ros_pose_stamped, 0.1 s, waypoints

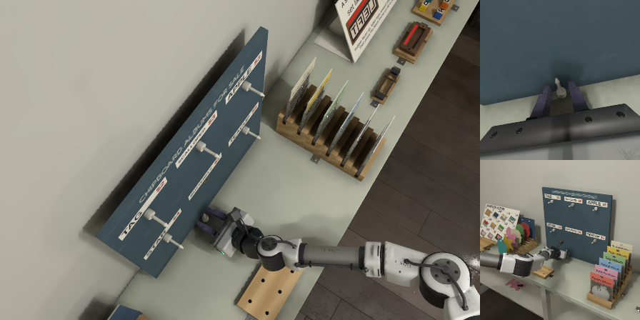R 1002 -1 31, 87 15 -46, 17 -99 0, 33. Base. Camera 736 147 1162, 26 -27 -93, -73 -68 0
pose: {position: {x: 1.0019, y: -0.0010, z: 0.0309}, orientation: {x: -0.852, y: -0.072, z: -0.517, w: 0.042}}
gripper: {position: 0.0334}
base: {forward: 0.0000, left: 0.0000, turn_left: 0.000}

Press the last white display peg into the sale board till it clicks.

pose: {position: {x: 1.0021, y: -0.0015, z: 0.0310}, orientation: {x: -0.853, y: -0.070, z: -0.516, w: 0.043}}
gripper: {position: 0.0004}
base: {forward: 0.0000, left: -0.0005, turn_left: 0.000}
